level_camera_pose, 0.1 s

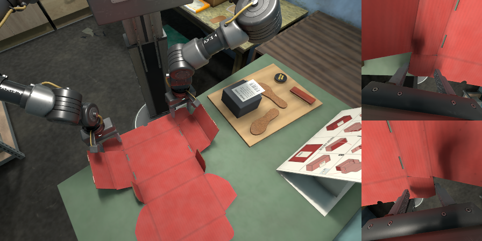R -314 688 342, 5 100 2, -89 5 -46, 65. L -36 689 486, -4 100 -2, -89 -5 -46, 64. Base. Camera 727, -4 84 54, 100 5 0
R422672336505600502411505454065 L491672371496600498411495454064 B500500500

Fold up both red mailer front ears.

R426666337509600505411510455062 L487666369491599495412490454062
